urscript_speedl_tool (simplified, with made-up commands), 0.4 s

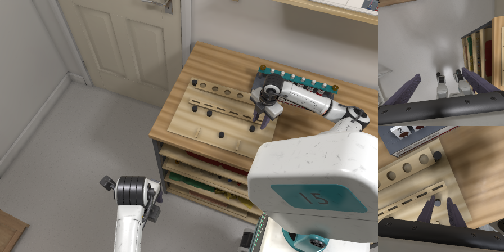R 295 1114 679, 1 100 0, 59 0 -80, 36. L -116 866 207, 0 100 0, 38 0 93, 128. Base. Camera 1172, 0 86 51, 100 0 0

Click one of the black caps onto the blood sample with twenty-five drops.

right: speedl(in_tool([-0.050, -0.012, 0.021, 0.00, -0.01, -0.09]), a=5)
right: rq_move(183)
left: speedl(in_tool([0.000, 0.000, 0.000, 0.00, 0.00, 0.00]), a=5)
left: rq_move(0)
set_base([0.000, 0.000, 0.000])
